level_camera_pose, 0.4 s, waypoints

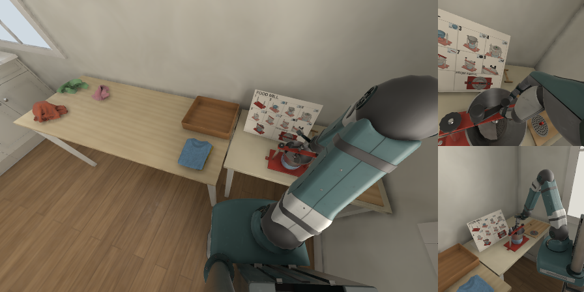R 454 657 433, -14 96 23, 86 0 52, 8, tips 16 30 124, 16 61 126, 7 44 64. Base. Head 2 56. Camera 863, 0 83 55, 100 0 0
R614664358486596523586500552008t500500500i500500500m500500500 B500500500 E500500

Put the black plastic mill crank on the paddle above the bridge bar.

R614665357485592535592500539000t501506499i501494499
